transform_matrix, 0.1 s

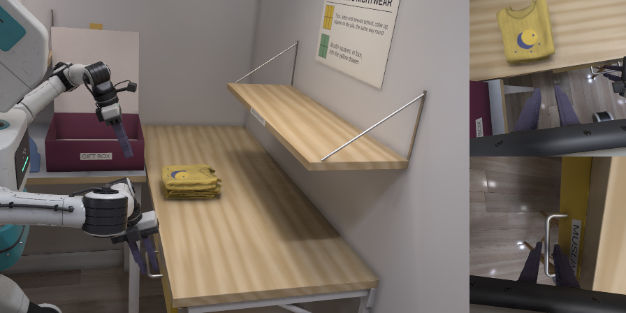R 464 -54 710, 31 0 -95, 94 -13 31, 24. L 415 208 966, 35 0 -94, -2 -100 0, 29. Base. Camera 346 -1172 1504, 27 89 -36, 96 -26 9
right matrix: 0.126 0.942 0.311 0.464 0.991 -0.132 -0.003 -0.054 0.039 0.308 -0.950 0.710; gripper: 0.024
left matrix: 0.938 -0.016 0.345 0.415 -0.016 -1.000 -0.001 0.208 0.345 -0.004 -0.939 0.966; gripper: 0.029
base: 0.000 0.000 0.000

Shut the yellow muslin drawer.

right matrix: 0.126 0.942 0.309 0.461 0.991 -0.132 -0.003 -0.054 0.038 0.307 -0.951 0.715
